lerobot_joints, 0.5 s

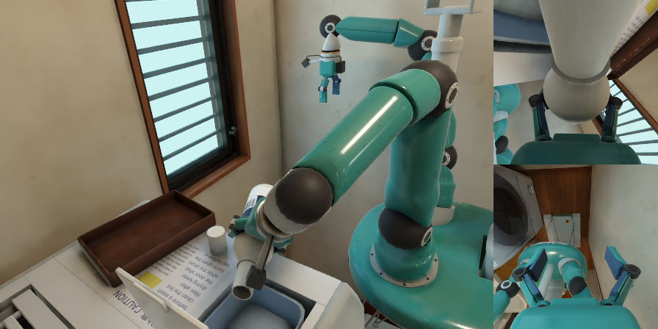R joints -21 10 78 -19 98 19, 415 -197 141, 0 0 -100, 0 -100 0, 96. L joints 74 -13 106 37 77 21, 269 483 61, 61 -26 -75, 78 38 50, 69. Torso joints 520. Camera -40 851 457, 57 -69 -44, -80 -60 -10
{"right_j1.pos": -20.7, "right_j2.pos": 10.3, "right_j3.pos": 78.1, "right_j4.pos": -18.9, "right_j5.pos": 98.5, "right_j6.pos": 19.0, "right_grip.pos": 100, "left_j1.pos": 74.5, "left_j2.pos": -12.7, "left_j3.pos": 105.7, "left_j4.pos": 36.8, "left_j5.pos": 77.4, "left_j6.pos": 21.5, "left_grip.pos": 72, "t1.pos": 519.7}

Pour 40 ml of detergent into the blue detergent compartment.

{"right_j1.pos": -20.7, "right_j2.pos": 10.2, "right_j3.pos": 78.2, "right_j4.pos": -18.9, "right_j5.pos": 98.5, "right_j6.pos": 19.1, "right_grip.pos": 100, "left_j1.pos": 70.8, "left_j2.pos": -15.4, "left_j3.pos": 107.9, "left_j4.pos": 31.9, "left_j5.pos": 71.2, "left_j6.pos": 23.3, "left_grip.pos": 62, "t1.pos": 519.7}
